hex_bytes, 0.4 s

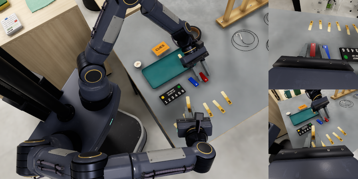R 80 782 261, -2 56 83, 100 0 2, 12. L 167 867 445, 41 59 -70, -86 0 -50, 36. Camera 885, -15 90 42, 99 17 0

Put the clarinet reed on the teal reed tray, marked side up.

8B876B9157897FF85FFFF8F97E46C981F8007DEAC9
